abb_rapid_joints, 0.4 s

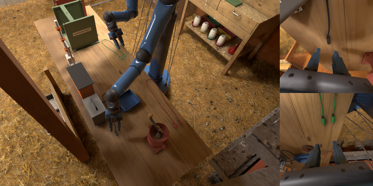R joints -25 -11 129 31 -109 -66, 294 6 135, -12 49 -87, -97 -24 0, 36. L joints 26 35 56 -19 -68 41, 632 554 72, 22 44 -87, -89 45 0, 36. Torso joints 690. Base. Camera 762 961 1102, -32 -45 -84, -85 53 4
T_ROB_R: MoveAbsJ [-25.3,-10.8,129.1,31.1,-108.7,-66.0], vmax, fine, tool0;
T_ROB_R: g_MoveTo 35.7;
T_ROB_L: MoveAbsJ [25.5,35.0,55.9,-19.1,-67.9,41.1], vmax, fine, tool0;
T_ROB_L: g_MoveTo 35.6;
Set_torso [689.9];
Set_base [0.0,0.0,0.0];

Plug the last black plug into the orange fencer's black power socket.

T_ROB_R: MoveAbsJ [-25.3,-10.7,129.0,31.1,-108.7,-66.0], vmax, fine, tool0;
T_ROB_L: MoveAbsJ [25.6,36.0,50.1,-19.8,-63.4,42.7], vmax, fine, tool0;
Set_base [0.1,0.1,0.0];
